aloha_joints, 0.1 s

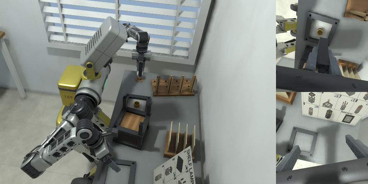R joints 110 116 -62 133 -74 101 -10, 248 -419 332, 50 0 -87, 43 -87 25, 110. L joints 105 75 -72 134 120 -101 -22, 276 237 291, 2 -17 -99, 100 5 1, 21. Torso joints 304. Base. Camera 381 -923 1245, -7 71 -70, 99 14 5
[1.840, 1.310, -1.254, 2.334, 2.099, -1.764, -0.389, 0.19, 1.924, 2.028, -1.085, 2.330, -1.286, 1.756, -0.178, 1.00, 0.304, 0.000, 0.000, 0.000]

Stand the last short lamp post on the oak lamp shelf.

[1.912, 1.133, -1.199, 2.369, 2.216, -1.738, -0.179, 0.00, 1.924, 2.029, -1.086, 2.329, -1.286, 1.754, -0.180, 1.00, 0.304, 0.000, 0.000, 0.000]
